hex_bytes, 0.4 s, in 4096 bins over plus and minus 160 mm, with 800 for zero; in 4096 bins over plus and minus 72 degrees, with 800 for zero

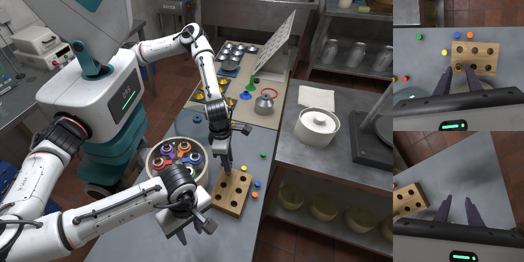R -43 650 206, 4 100 -6, -81 0 -58, 40. L 91 687 464, 19 98 -4, -23 0 -97, 37. Base. Camera 1654, -3 73 68, 100 4 0

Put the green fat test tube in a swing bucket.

800800800800800800B0F7FF7FE807800800800DF5800800800
